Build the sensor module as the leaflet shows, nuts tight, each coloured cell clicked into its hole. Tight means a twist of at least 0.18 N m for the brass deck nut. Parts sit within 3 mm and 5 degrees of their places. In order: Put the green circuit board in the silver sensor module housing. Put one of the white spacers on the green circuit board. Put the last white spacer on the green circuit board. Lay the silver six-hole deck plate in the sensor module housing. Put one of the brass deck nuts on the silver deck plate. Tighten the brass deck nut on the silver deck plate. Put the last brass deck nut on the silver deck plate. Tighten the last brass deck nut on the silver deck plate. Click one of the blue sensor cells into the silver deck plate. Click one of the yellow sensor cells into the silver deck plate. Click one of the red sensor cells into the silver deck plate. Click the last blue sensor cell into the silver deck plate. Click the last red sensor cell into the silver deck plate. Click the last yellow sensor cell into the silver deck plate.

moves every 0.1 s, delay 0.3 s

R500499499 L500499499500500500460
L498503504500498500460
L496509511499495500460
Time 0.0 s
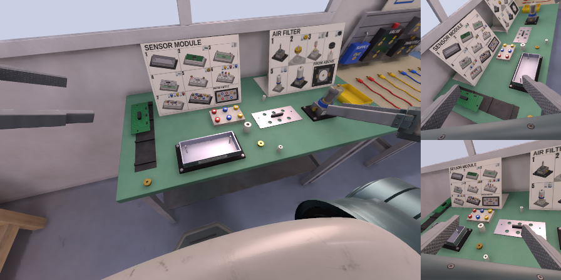C553 R591574336438538569578536551128e640618241 L429553319552559562571512430128e346581258

L494517520498491501460
L492524528497487501460
L492531535496484501500
L492536539495481501500
L493540540495479501500
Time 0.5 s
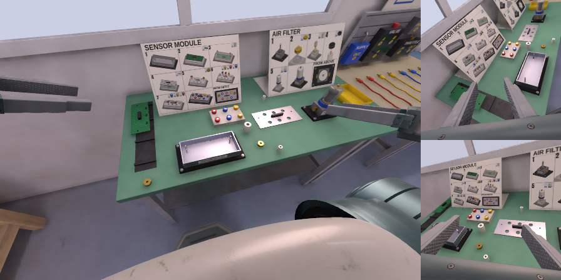C553 R591574336438538568578536551128e640618242 L428557323547560565575511435043e347582258

L494541539495477501500
L495542537495477500500
L495542536495477500500e518514521
L494542536495477500500e516510519
L494541536495477499500e518511520
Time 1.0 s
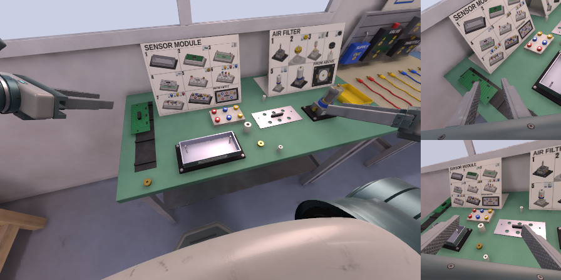C553 R591574336438538568578536551128e640618241 L425573340527566570591507458043e352588265

L494541536495477499500e517508521
L493542537495477498500e517507521
L493541537496477498500e515500521
L493540536496478498500e514497521
L493536533496480498500e512491521
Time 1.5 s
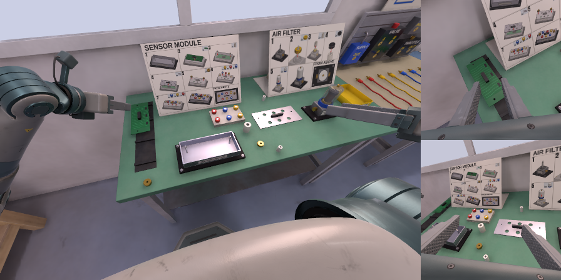C553 R591575336438538569578536551128e640618241 L422594358502572569600503494043e361594276

L494532529497482498500e513495519
L495526524498485498500e511496516
L496520518499488498500e508494513
L497512512499493499500e503492509
Le501494505
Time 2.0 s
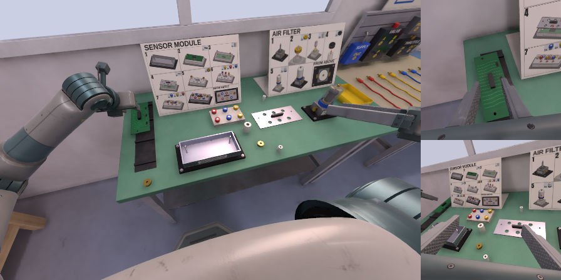C553 R591575335438538569578536551128e640618241 L419608371486576563598501521043e366592283

L499501501500499500500
hold
hold
hold
hold
hold
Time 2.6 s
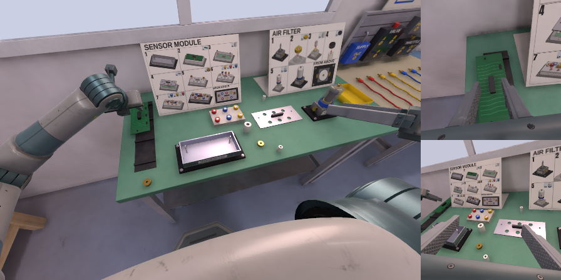C553 R591574335438538568578536551128e640618241 L419613376481577561596500529043e368590287

L499499498
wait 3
L497505503500500500490
L496511509
L495518512
L495520513
L496519510
L497517507
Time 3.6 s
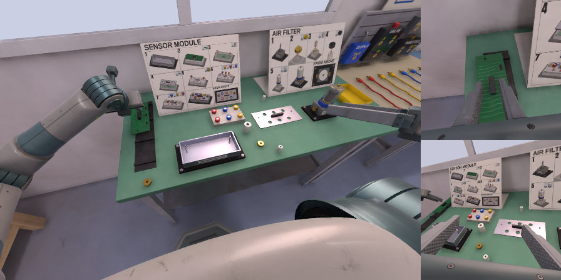C553 R591574335438538568578536551128e640618241 L418616378481577561596500529033e368591286

L498516504
L499514501
L500510500
hold
hold
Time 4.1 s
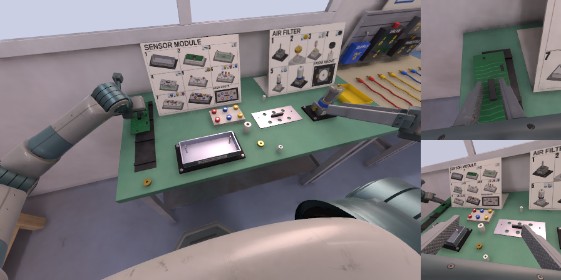C553 R591574335438538568578536551128e640618241 L417623382481577561596501529033e369594285

L499499499500500500467
hold
hold
hold
hold
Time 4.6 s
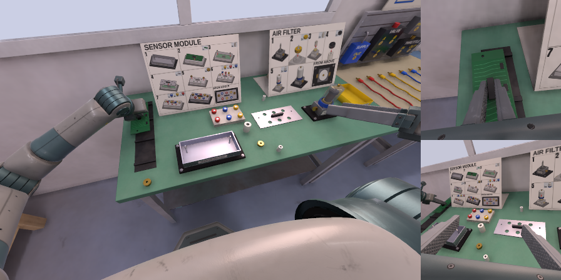C553 R591574335438538568578536551128e640618241 L417625382481577561596501529013e370596285

hold
L500490498
L502481497501502500500
L510475493501507499500
L520476487500512499500
L530479481500517500500
L537482476500520500500
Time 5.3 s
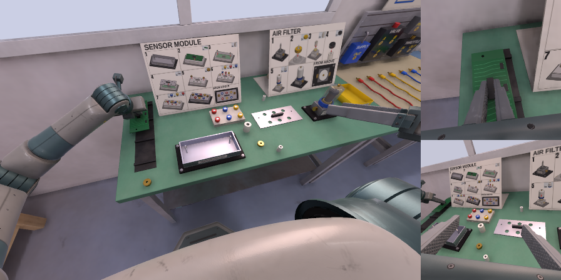C553 R591574335438538568578536551128e640618241 L418621381483577562596500526013e369594285

L542486472500522500500
L544488470500523500500e495494497
L546490470500523499500e497494499
L546491470500523499500
L546491470499523499500
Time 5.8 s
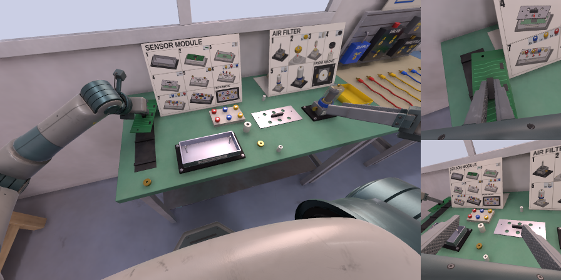C553 R591574335438538568578536551128e640618241 L434614371501577564600500498013e366591284

L545491469500523500500
L546490469500524500500
L548490467500525499500
L549490467499526498500
L545491468499524499500
